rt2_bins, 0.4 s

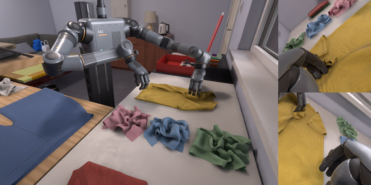R 483 -46 839, 0 0 -100, 100 9 0, 29, tips 16 24 123, 26 69 125, 6 69 124, -15 70 121. L 666 201 780, 3 -9 -100, -42 90 -9, 62, tips 17 -5 123, 27 -83 125, 6 -83 124, -16 -83 121. Base. Camera 1046 -569 1199, -66 59 -47, 67 74 0

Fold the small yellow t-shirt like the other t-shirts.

0 128 128 128 128 128 128 177 128 128 128 128 128 128 128 128 128 128 128 128 130 123 128 128 128 128 48 128 132 128 128 124 128 128 124 128 128 124 128 128 128 128
